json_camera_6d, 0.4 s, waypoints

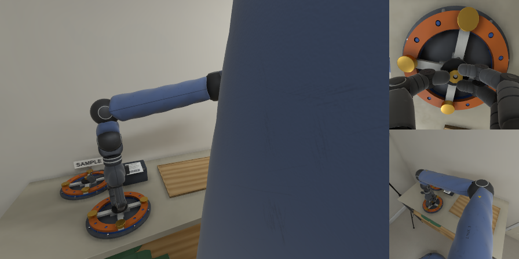R -286 290 663, 2 97 25, -54 -20 82, 12, tips 0 -18 158, 15 16 160, -15 16 160. Base. Camera 491, -1 -97 -26
{"arm": {"position": [-0.286, 0.290, 0.663], "rotation": [-0.842, 0.152, -0.517, -0.539, -0.205, 0.817], "gripper": 0.012, "thumb": [0.000, -0.018, 0.158], "index": [0.015, 0.016, 0.160], "middle": [-0.015, 0.016, 0.160]}, "base": [0.000, 0.000, 0.000]}

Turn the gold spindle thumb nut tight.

{"arm": {"position": [-0.286, 0.290, 0.664], "rotation": [-0.830, 0.156, -0.535, -0.557, -0.209, 0.804], "gripper": 0.000, "thumb": [0.000, -0.012, 0.155], "index": [0.015, 0.011, 0.157], "middle": [-0.015, 0.010, 0.157]}, "base": [0.000, 0.000, 0.000]}
